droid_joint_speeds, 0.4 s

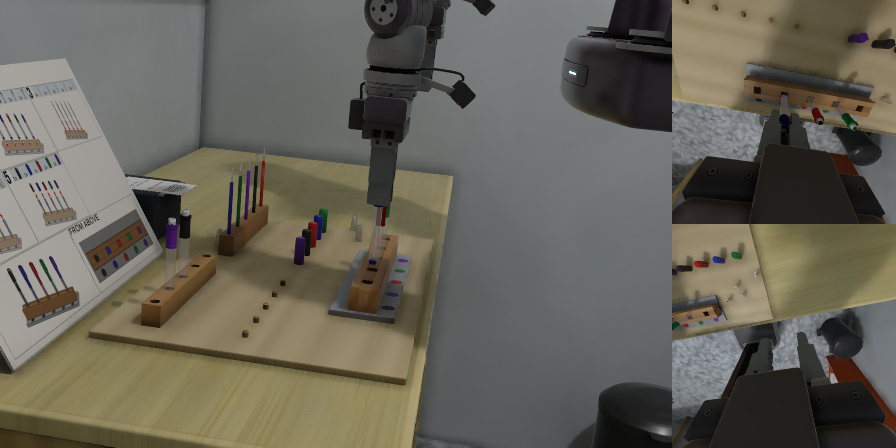R joints 25 18 20 118 0 24 -25, 348 -321 258, 0 0 -100, 0 -100 0, 34. L joints -24 32 33 104 0 11 25, 360 54 147, 0 0 -100, 1 -100 0, 13. Torso joints 839. Base. Camera 256 1071 369, 15 -96 -25, -98 -17 9

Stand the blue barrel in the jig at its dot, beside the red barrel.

[0.00, 0.00, 0.00, 0.00, 0.00, 0.00, 0.00, 0.63, -0.01, 0.04, 0.02, -0.03, 0.00, -0.03, 0.01, 1.00, 0.000, 0.000, 0.000, 0.000]
